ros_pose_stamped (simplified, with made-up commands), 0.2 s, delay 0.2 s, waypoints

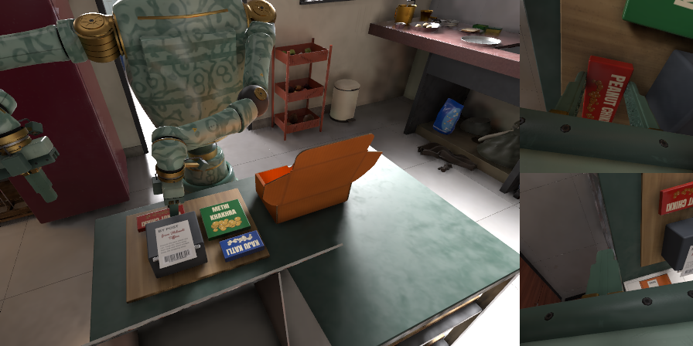R 406 -415 993, 19 13 -97, 0 99 14, 0. L 423 -175 857, -1 -16 -99, 100 -4 0, 49. Base. Camera 1028 -165 1412, -73 30 -61, 39 92 -2
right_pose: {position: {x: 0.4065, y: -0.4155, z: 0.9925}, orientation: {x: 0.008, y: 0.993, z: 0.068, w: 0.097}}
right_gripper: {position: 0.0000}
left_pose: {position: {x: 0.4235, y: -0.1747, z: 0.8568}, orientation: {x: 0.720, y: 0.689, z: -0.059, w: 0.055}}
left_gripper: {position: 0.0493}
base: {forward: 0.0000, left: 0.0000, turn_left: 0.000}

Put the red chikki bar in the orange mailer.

right_pose: {position: {x: 0.4063, y: -0.4151, z: 0.9924}, orientation: {x: 0.004, y: 0.993, z: 0.068, w: 0.098}}
left_pose: {position: {x: 0.4245, y: -0.1555, z: 0.9301}, orientation: {x: 0.717, y: 0.692, z: -0.059, w: 0.055}}
left_gripper: {position: 0.0392}
base: {forward: 0.0001, left: -0.0006, turn_left: 0.000}
